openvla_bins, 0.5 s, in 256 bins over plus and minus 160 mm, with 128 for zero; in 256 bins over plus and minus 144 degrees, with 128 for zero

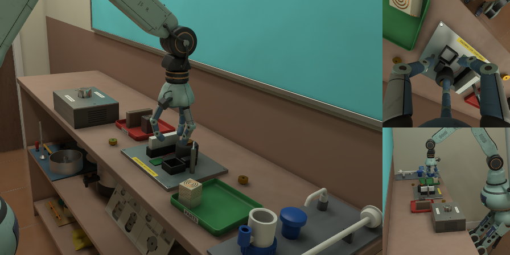R -43 22 985, -4 93 35, -67 -29 68, 56, tips 0 -36 147, 31 18 146, -31 18 146. Base. Camera 502, 6 -93 -36

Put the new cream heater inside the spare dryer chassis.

157 167 44 129 124 127 100 128 128 128 128 128 128 128 128 128 128 128 128
